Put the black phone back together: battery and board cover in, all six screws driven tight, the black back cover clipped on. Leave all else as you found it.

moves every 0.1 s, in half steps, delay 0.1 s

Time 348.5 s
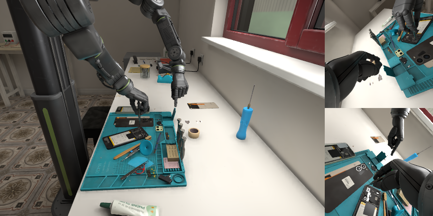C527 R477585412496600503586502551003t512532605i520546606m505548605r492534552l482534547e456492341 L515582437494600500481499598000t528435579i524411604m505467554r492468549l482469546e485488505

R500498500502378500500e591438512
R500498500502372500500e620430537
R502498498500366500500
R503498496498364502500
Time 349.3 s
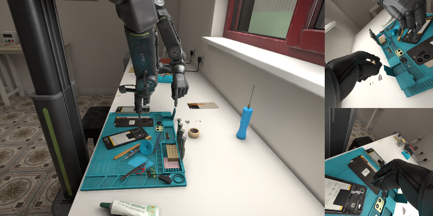C527 R478585412497600498460501592003t512532605i520546606m505548605r492534552l482534547e480480352 L515582437494600500481499598000t528435579i524411604m505467554r492468549l482469546e485488505

R502502498496382499500t502504499
R504500503498390500500
R501498504498402500500
R501498504498412500500e525514559
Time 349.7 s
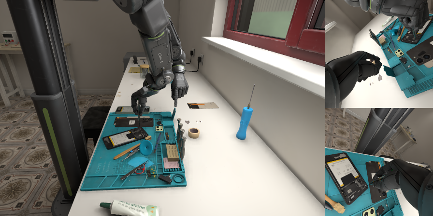C527 R478585412499600496414502551003t513532605i520547606m505548605r492534552l482534547e485483361 L515582437494600500481499598000t528435579i524411604m505467554r492468549l482469546e485488505

R499498504498420500500
R499498504498428500500
R499498504500436500500
R499498504500444500500e507512535
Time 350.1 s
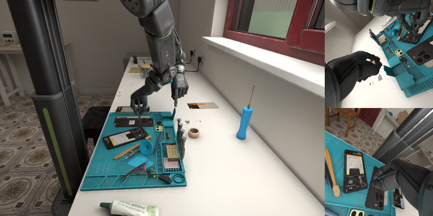C527 R478585412502600495401502511003t513532605i520547606m505548605r492534552l482534547e488485369 L515582437495600500481499598000t528435579i524411604m505467554r492468549l482469546e485488505

R497500504500462500500
hold
R498500500498492500500
R498498500
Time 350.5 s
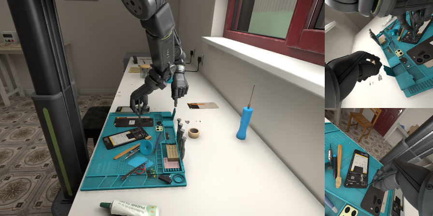C527 R478585412502600496400502494003t513532605i520547606m505548605r492534552l482534547e488486372 L515582437494600500481499598000t528435579i524411604m505467554r492468549l482469546e485488505

hold
hold
Rt500504498
hold
hold
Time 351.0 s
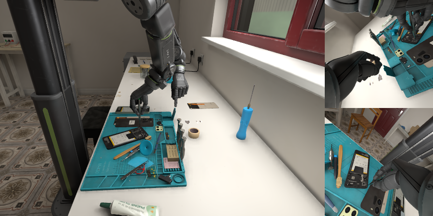C527 R478585412502600495400502494003t513532604i520547606m505548605r492534552l482534547e488486372 L515582437494600500481499598000t528435579i524411604m505467554r492468549l482469546e485488505

hold
R497498493
R498498489
R498500489
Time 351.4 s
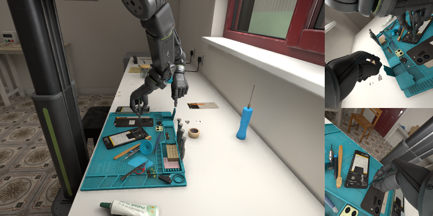C527 R478585411502600495400502494003t513532604i520547606m505548605r492534552l482534547e488486372 L515582437494600500481499598000t528435579i524411604m505467554r492468549l482469546e485488505

R497504493
R498506498
R498506500
R498502502
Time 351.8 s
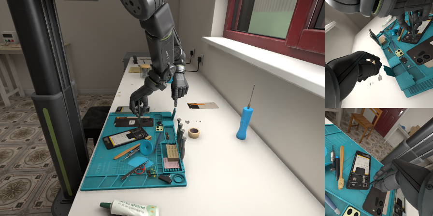C527 R478586410502600495400502494003t513532604i520547606m505548605r492534552l482534547e488486371 L515582437494600500481499598000t528435579i524411604m505467554r492468549l482469546e485488505

R495500503
R493500503
R493500503
hold
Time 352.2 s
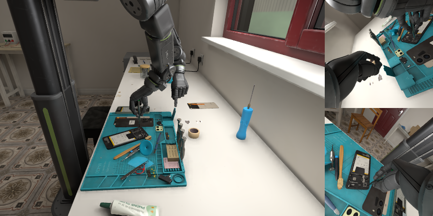C527 R478586411502600495400502494003t513532604i520547606m505548605r492534552l482534547e488486371 L515582437494600500481499598000t528435579i524411604m505467554r492468549l482469546e485488505

hold
R498496502
R498492502
R500490502
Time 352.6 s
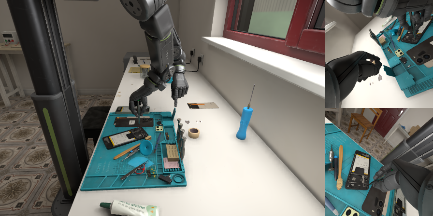C527 R478586411502600495400502494003t513532604i520547606m505548605r492534552l482534547e488486371 L515582437494600500481499598000t528435579i524411604m505467554r492468549l482469546e485488505

R501490504
R505494505
R505496507
R503500505
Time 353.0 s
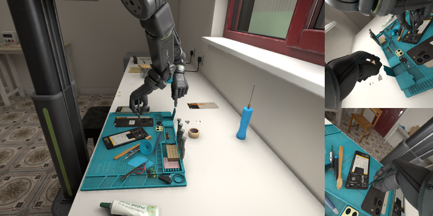C527 R478585411502600495400502494003t513532604i520547606m505548605r492534552l482534547e488486371 L515582437494600500481499598000t528435579i524411604m505467554r492468549l482469546e485488505

hold
R500502502
hold
hold
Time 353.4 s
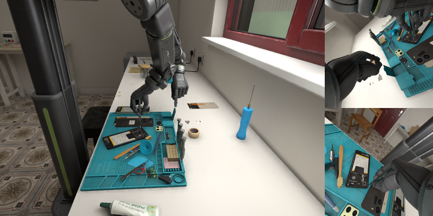C527 R479585412502600495400502494003t513532604i520547606m505548605r492534552l482534547e488486372 L515582437494600500481499598000t528435579i524411604m505467554r492468549l482469546e485488505

hold
hold
hold
hold
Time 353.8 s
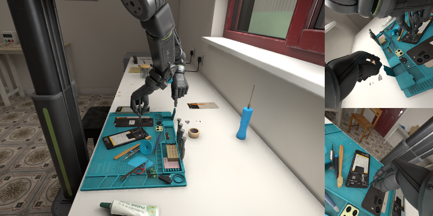C527 R479586412502600495400502494003t513532604i520547606m505548605r492534552l482534547e488486372 L515582437494600500481499598000t528435579i524411604m505467554r492468549l482469546e485488505

hold
hold
R496502499
hold
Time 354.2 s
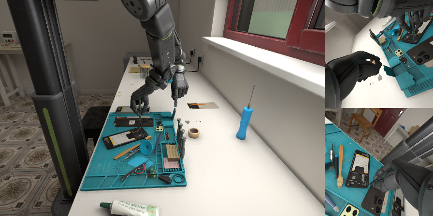C527 R479586412502600495400502494003t513532604i520547606m505548605r492534552l482534547e488486372 L515582437494600500481499598000t528435579i524411604m505467554r492468549l482469546e485488505

R498504500
R498504502
hold
hold
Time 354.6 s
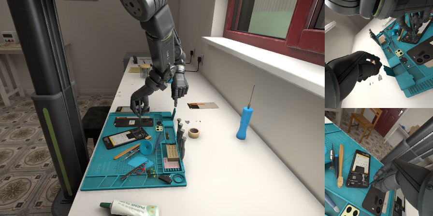C527 R479586412502600495400502494003t513532604i520547606m505548605r492534552l482534547e488487372 L515582437494600500481499598000t528435579i524411604m505467554r492468549l482469546e485488505

hold
hold
hold
hold
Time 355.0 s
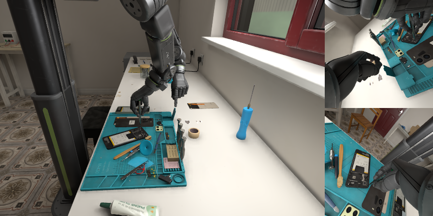C527 R479587412502600495400502494003t513532604i520547606m505548605r492534552l482534547e488487372 L515582437494600500481499598000t528435579i524411604m505467554r492468549l482469546e485488505

hold
hold
hold
hold
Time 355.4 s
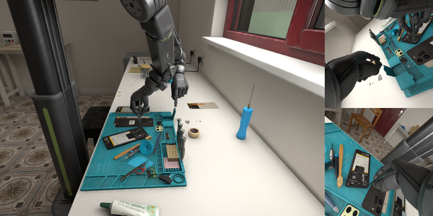C527 R479587412502600495400502494003t513532604i520547606m505548605r492534552l482534547e488487372 L515582437494600500481499598000t528435579i524411604m505467554r492468549l482469546e485488505

hold
hold
hold
hold
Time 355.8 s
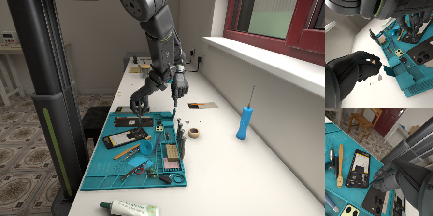C527 R479587412502600495400502494003t513532604i520547606m505548605r492534552l482534547e488487372 L515582437494600500481499598000t528435579i524411604m505467554r492468549l482469546e485488505

hold
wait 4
R500500500
hold
hold
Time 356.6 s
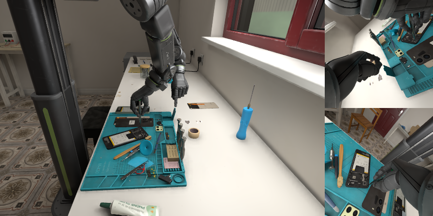C527 R479587412502600495400502494003t513532604i520547606m505548605r492534552l482534547e488487372 L515582437494600500481499598000t528435579i524411604m505467554r492468549l482469546e485488505

R498500502
hold
hold
hold
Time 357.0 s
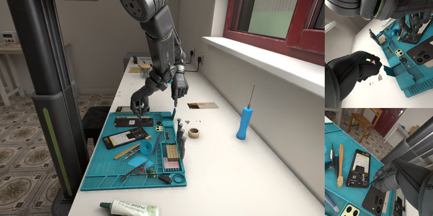C527 R479587412502600495400502494003t513532604i520547606m505548605r492534552l482534547e488487373 L515582437494600500481499598000t528435579i524411604m505467554r492468549l482469546e485488505

hold
hold
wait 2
R498502500
R498502500500504500500
